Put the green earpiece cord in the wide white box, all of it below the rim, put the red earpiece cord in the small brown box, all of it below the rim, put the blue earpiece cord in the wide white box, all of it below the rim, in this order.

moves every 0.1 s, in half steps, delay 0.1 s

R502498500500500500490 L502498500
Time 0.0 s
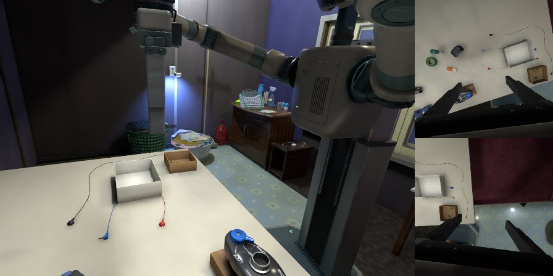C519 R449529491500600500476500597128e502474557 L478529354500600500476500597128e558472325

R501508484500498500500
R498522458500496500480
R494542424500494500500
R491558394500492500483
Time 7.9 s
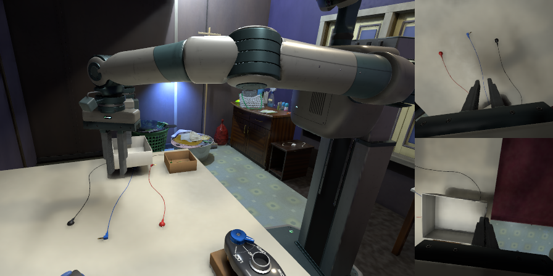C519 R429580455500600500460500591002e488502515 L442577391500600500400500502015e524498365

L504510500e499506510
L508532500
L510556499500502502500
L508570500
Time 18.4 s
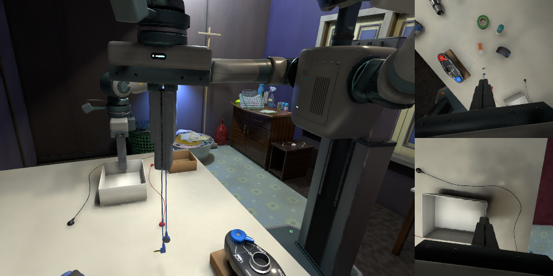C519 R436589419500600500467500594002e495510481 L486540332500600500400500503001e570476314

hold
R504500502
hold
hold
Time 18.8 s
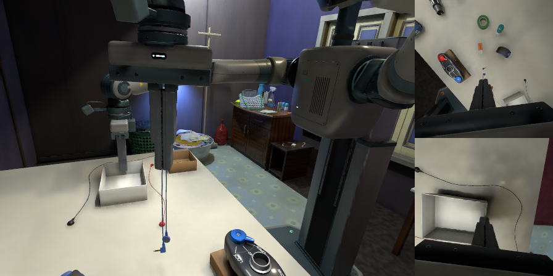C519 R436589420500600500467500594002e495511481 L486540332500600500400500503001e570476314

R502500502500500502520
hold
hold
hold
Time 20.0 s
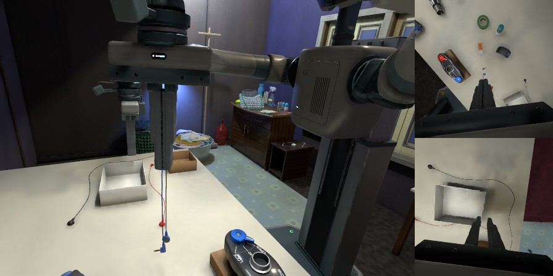C519 R444575425498600499467500594019e491498497 L486540332500600500400500503001e570476314

R620504574500498498500
R624506578e501478606
R622506576500496496497e505482594
R601504565e506490572
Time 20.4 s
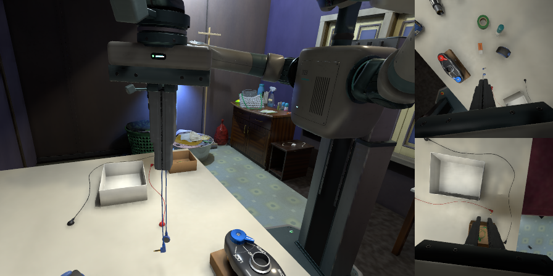C519 R463576437498600499466500594019e489494518 L486540332500600500400500503001e570477314

R579504550502498496500
R546502530
R523502515
hold
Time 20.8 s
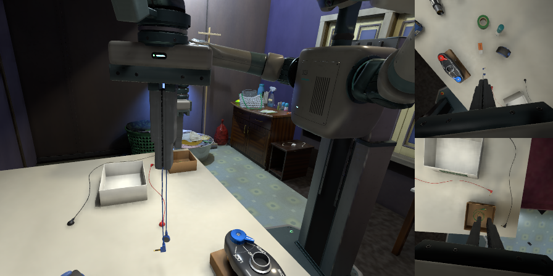C519 R478577446499600499464500593016e490492529 L486540332500600500400500503001e570477314

hold
R502498502
hold
hold
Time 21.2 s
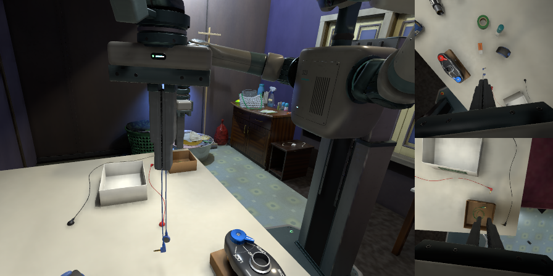C519 R478577446500600500465500593016e490492529 L486540332500600500400500503001e570477314

hold
hold
hold
R500500504
hold
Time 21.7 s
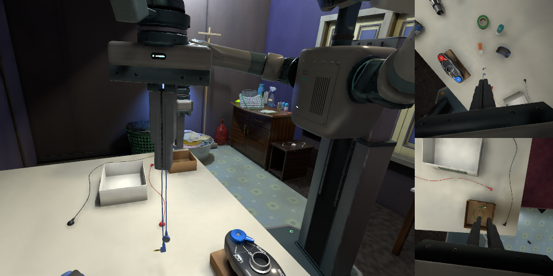C519 R478577446500600500464500593016e490492529 L486540332500600500400500503001e570477314

hold
hold
R500520502
R500544504
R502564504
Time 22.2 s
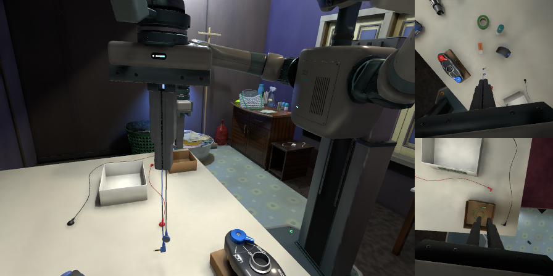C519 R478578446500600500464500593016e490492529 L486540332500600500400500503001e570477314

R502570502
R502562502
R502550502
R500536502
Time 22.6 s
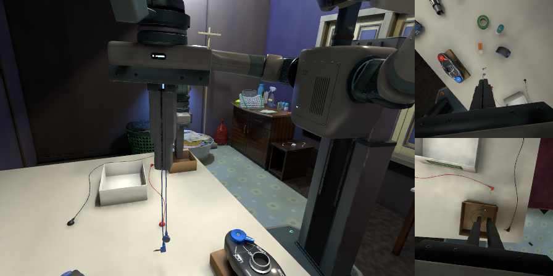C519 R478589447500600500465500593016e489499528 L486540332500600500400500503001e570477314

R502528502
hold
R502506502
hold
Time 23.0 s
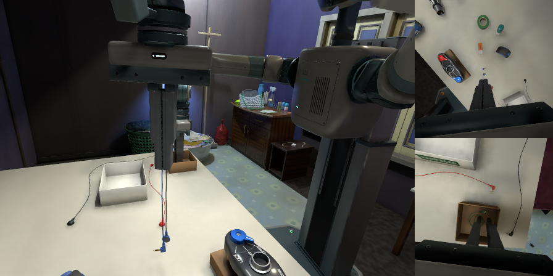C519 R478594447500600500465500594016e489503528 L486540332500600500400500503001e570477314

hold
R502502502
R502500502500498500497
hold
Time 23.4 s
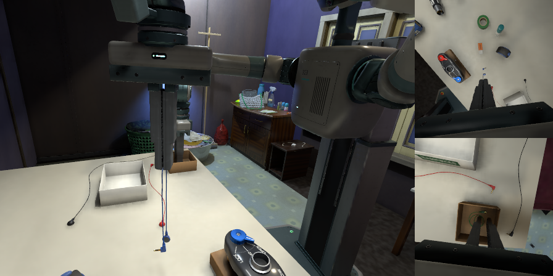C519 R478594447500600500465500594016e489503528 L486540332500600500400500503001e570477314

hold
R502500504500500500497
hold
R502500504500500500497
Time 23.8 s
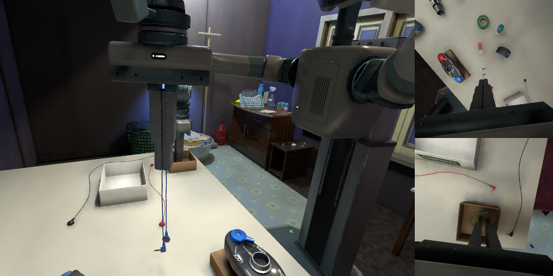C519 R478594447499600499464500593010e489503528 L486540332500600500400500503001e570477314

hold
R500502502500500500497
hold
hold
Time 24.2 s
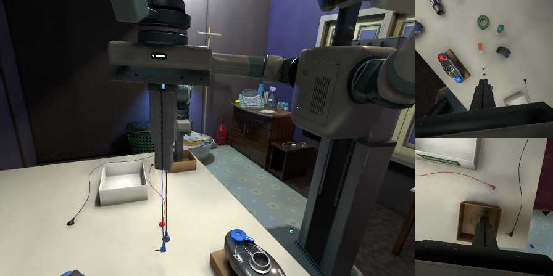C519 R478594447499600499464500593001e489503528 L486540332500600500400500503001e570477314

R502498504
R502480504
R502456504e502470502
R500426502
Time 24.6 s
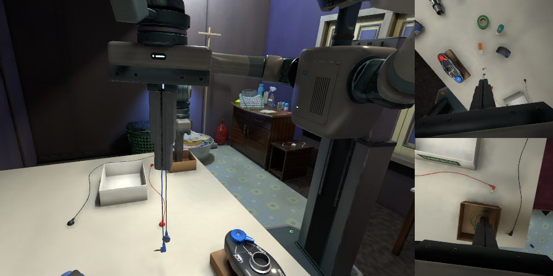C519 R478593447500600499464500593000e489502528 L486540332500600500400500503001e570477314

R502404502
R502384502
R502372502
R498364494
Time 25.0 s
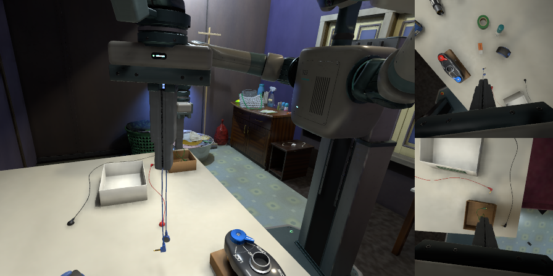C519 R478576447499600499464500593000e490493530 L486540332500600500400500503001e570476314

R493370484e511434479
R482396461e508446454
R469428438
R458462418
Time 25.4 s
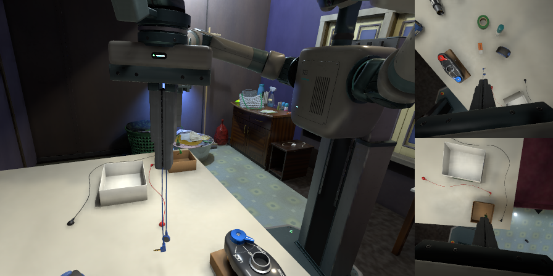C519 R476555443499600499464500593001e492481528 L486540332500600500400500503001e570476314

R453484408
R451498406498500502500
R451502404
R451502406498500504500
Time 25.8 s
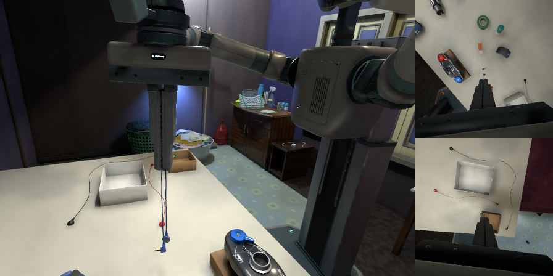C519 R468553426500600499464501593001e492481511 L486540331500600500400500503001e570477314

R451502404498500504500
R451504404
R451504406498500504500
R453502412
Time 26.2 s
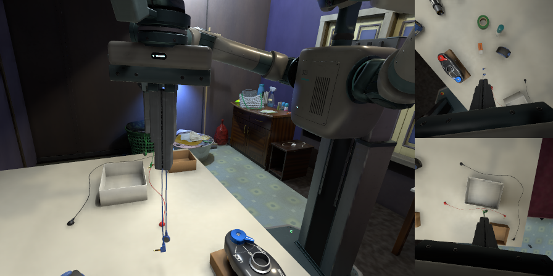C519 R459553409500600499464501593001e494484491 L486540332500600500400500503001e570477314

R458502422498500506500
R465500436
R474500453
R485500473
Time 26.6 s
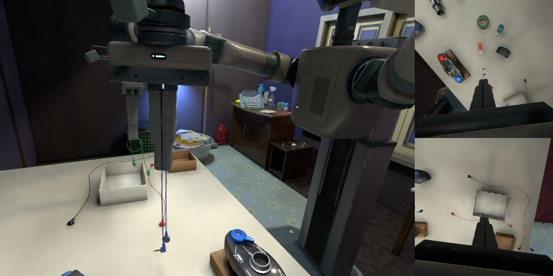C519 R452553396499600498464501593001e501489469 L486540331500600500400500503001e570476314

hold
R500500500498500502500
hold
R502498506
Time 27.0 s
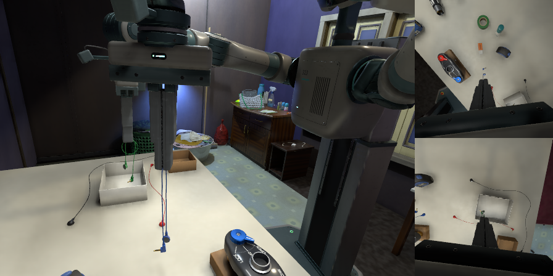C519 R451554393498600498464501593001e506491461 L486540332500600500400500503001e570476314

hold
L502498502
hold
R506498506
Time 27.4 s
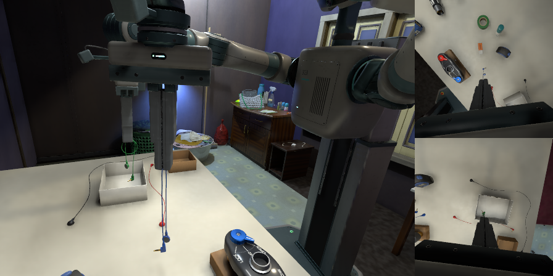C519 R450554393498600498464501593001e505491462 L486540332500600500400500503001e570476314

R506498508
hold
hold
hold
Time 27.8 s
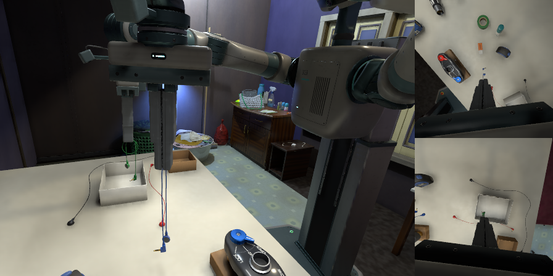C519 R451554393497600498464501593001e505491463 L486540332500600500400500503001e570476314

hold
hold
hold
hold
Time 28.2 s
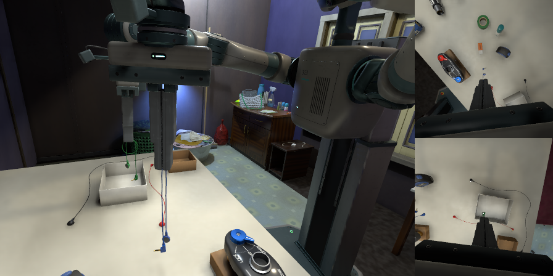C519 R451554393497600498464501593001e505491463 L486540332500600500400500503001e570476314

hold
R504520504
R504542504
R504562504
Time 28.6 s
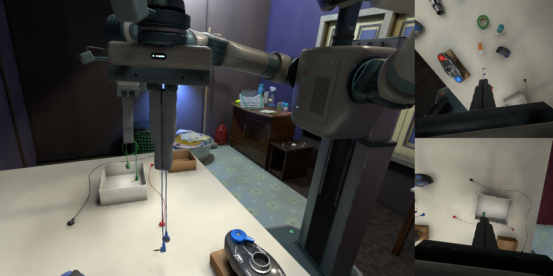C519 R451555393497600498464501593001e504491463 L486540332500600500400500503001e570476314

R502568506
R499562516
R498554530
R492544544
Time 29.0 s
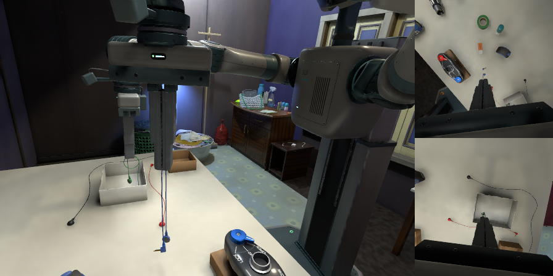C519 R450567394497600498464501593001e503497465 L486540332500600500400500503001e570476314

R489540553
R489540553
R489542551
R488544549
